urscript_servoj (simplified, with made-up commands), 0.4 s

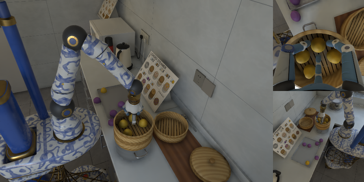R joints -17 14 -36 128 31 45 6, 405 -41 193, 7 21 -97, 68 -73 -11, 51, tips 0 -34 147, 29 17 147, -29 17 147. Torso joints 581. Base. Camera 121 -741 968, 31 72 -62, 93 -37 3
servoj([-0.2894, 0.2492, -0.6289, 2.2363, 0.5415, 0.7841, 0.1062])
rq_move(163)
set_thumb([0.000, -0.034, 0.147])
set_index([0.029, 0.017, 0.147])
set_middle([-0.029, 0.017, 0.147])
set_torso([0.581])
set_base([0.000, 0.000, 0.0000])

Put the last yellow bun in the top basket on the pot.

servoj([-0.4196, 0.0380, -0.6327, 2.1882, 0.2787, 0.9234, 0.4292])
rq_move(151)
set_thumb([0.000, -0.037, 0.147])
set_index([0.032, 0.019, 0.147])
set_middle([-0.032, 0.019, 0.147])
set_base([0.000, 0.000, 0.0002])
